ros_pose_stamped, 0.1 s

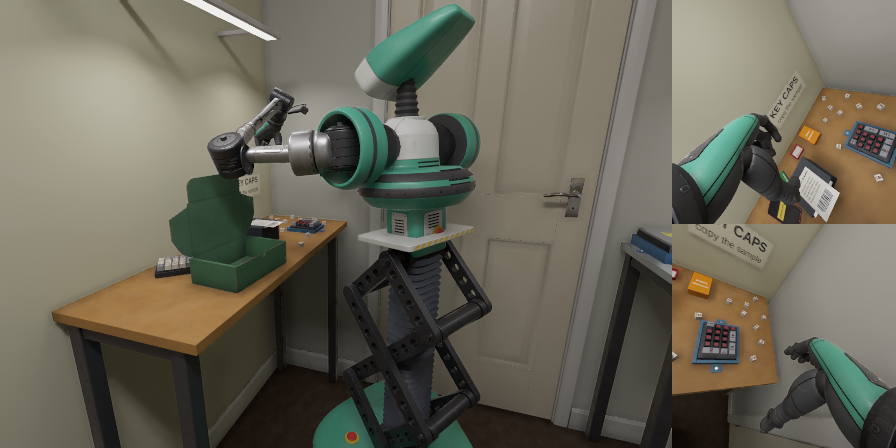R 473 -153 183, 0 0 -100, 100 0 0, 96, tips 15 -12 123, 21 106 124, 4 106 125, -13 107 122, -28 104 102. L 520 148 299, 0 0 -100, -100 -4 0, 38, tips 16 -8 119, 15 -79 111, 6 -44 74, -10 -40 66, -21 -39 59. Base. Camera -607 755 392, 75 -60 -26, -62 -78 0
right_pose: {position: {x: 0.4730, y: -0.1529, z: 0.1827}, orientation: {x: 0.707, y: 0.707, z: 0.000, w: 0.000}}
right_gripper: {position: 0.0960}
right_thumb: {thumb_x: 0.0149, thumb_y: -0.0120, thumb_z: 0.1231}
right_index: {index_x: 0.0211, index_y: 0.1056, index_z: 0.1243}
right_middle: {middle_x: 0.0039, middle_y: 0.1063, middle_z: 0.1253}
right_ring: {ring_x: -0.0126, ring_y: 0.1067, ring_z: 0.1216}
right_little: {little_x: -0.0282, little_y: 0.1043, little_z: 0.1022}
left_pose: {position: {x: 0.5199, y: 0.1485, z: 0.2987}, orientation: {x: 0.721, y: -0.693, z: -0.001, w: 0.001}}
left_gripper: {position: 0.0380}
left_thumb: {thumb_x: 0.0155, thumb_y: -0.0084, thumb_z: 0.1190}
left_index: {index_x: 0.0155, index_y: -0.0792, index_z: 0.1115}
left_middle: {middle_x: 0.0061, middle_y: -0.0437, middle_z: 0.0744}
left_ring: {ring_x: -0.0100, ring_y: -0.0397, ring_z: 0.0662}
left_little: {little_x: -0.0211, little_y: -0.0387, little_z: 0.0594}
base: {forward: 0.0000, left: 0.0000, turn_left: 0.000}

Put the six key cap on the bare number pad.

right_pose: {position: {x: 0.4730, y: -0.1530, z: 0.1827}, orientation: {x: 0.707, y: 0.707, z: 0.000, w: 0.000}}
left_pose: {position: {x: 0.5694, y: 0.1293, z: 0.2983}, orientation: {x: 0.736, y: -0.677, z: 0.002, w: -0.002}}
left_gripper: {position: 0.0253}
left_thumb: {thumb_x: 0.0165, thumb_y: -0.0184, thumb_z: 0.1060}
left_index: {index_x: 0.0175, index_y: -0.0692, index_z: 0.1075}
left_middle: {middle_x: 0.0061, middle_y: -0.0437, middle_z: 0.0743}
left_ring: {ring_x: -0.0101, ring_y: -0.0398, ring_z: 0.0662}
left_little: {little_x: -0.0208, little_y: -0.0387, little_z: 0.0592}
